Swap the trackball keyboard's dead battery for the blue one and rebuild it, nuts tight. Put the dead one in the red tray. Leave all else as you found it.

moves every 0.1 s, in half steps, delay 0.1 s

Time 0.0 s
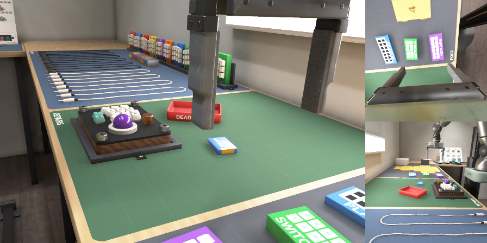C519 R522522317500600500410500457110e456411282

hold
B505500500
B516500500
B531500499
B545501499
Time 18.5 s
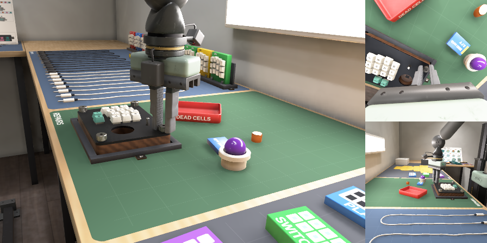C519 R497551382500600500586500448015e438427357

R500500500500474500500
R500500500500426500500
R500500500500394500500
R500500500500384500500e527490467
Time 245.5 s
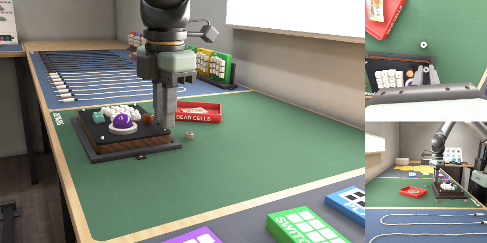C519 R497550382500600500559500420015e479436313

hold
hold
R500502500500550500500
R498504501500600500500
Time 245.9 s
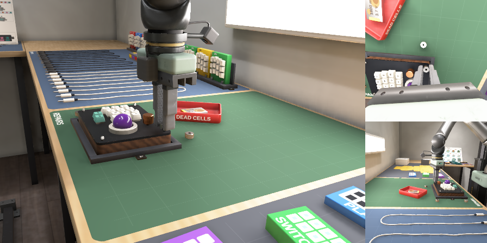C519 R497550382500600500546500411015e477435314

R498504501500614500500e473478529
R498504501501616502500
R498504501501618502500
R498504501500616500500
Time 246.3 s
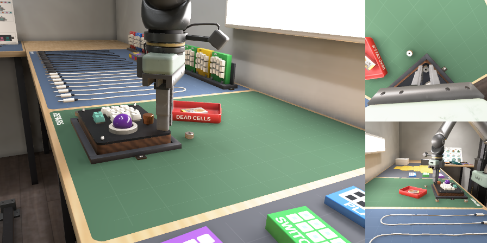C519 R497550382500600500460500408015e471430321

R498504501500616500500
R498504501500618500500e475486530
R498504501500618500500
R498504501502616499500
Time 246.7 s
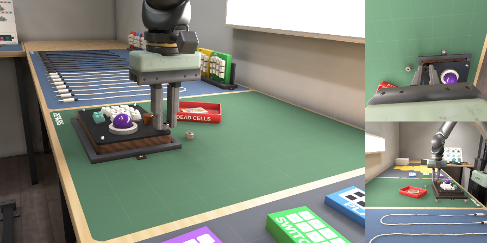C519 R497550382500600500403500475015e465426328

R498504501500616500500
R498504501500618500500
R498504501500616500500
R500504500500616500500e478498526
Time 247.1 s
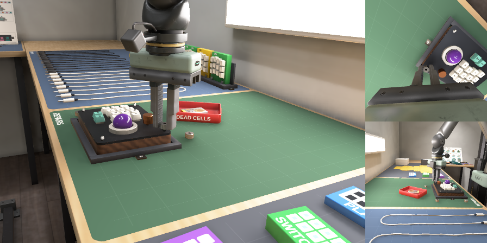C519 R497550383500600500420500559015e458424335

R500504500500618500500
R499504498500618500500
R499504498500616500500
R499504498500616500500
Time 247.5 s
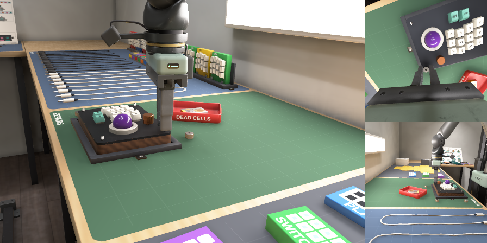C519 R497550383500600500496500600015e452424341

R499504498500618500500e478502526
R499504498500618500500
R499504498500616500500
R499504498500616500500
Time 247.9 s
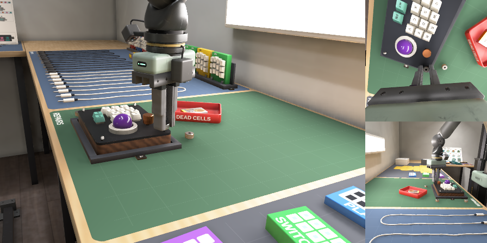C519 R497550383500600500576500565015e447424347

R498504497500618500500e477504529
R498504497500618500500
R498506497500618500500
R498506497497610499500
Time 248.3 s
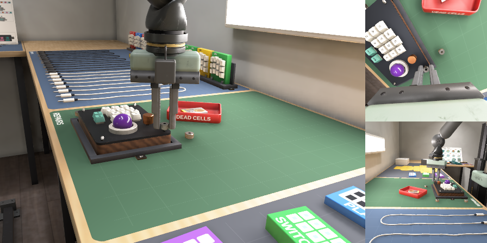C519 R497550383500600501598500481015e441426354

R496504497498566501500
R496504497500522500500
hold
R496504497498500501500
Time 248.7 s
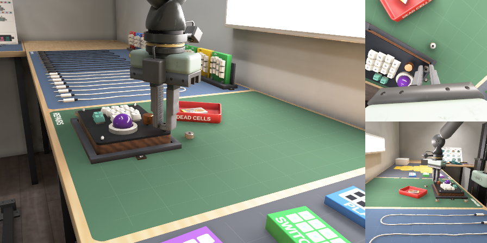C519 R497550383500600501588500453015e439426356

hold
hold
R496504497498450501510e516496484
R499502498498400501509
R499502498498384501500
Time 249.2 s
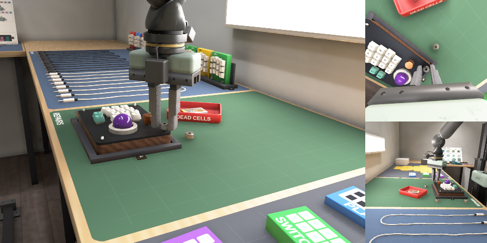C519 R497550382500600500599500488024e442425353

R498500501500384500500
R500500500500384500500
R500498500500384500500e530496467
R501500502500384500500
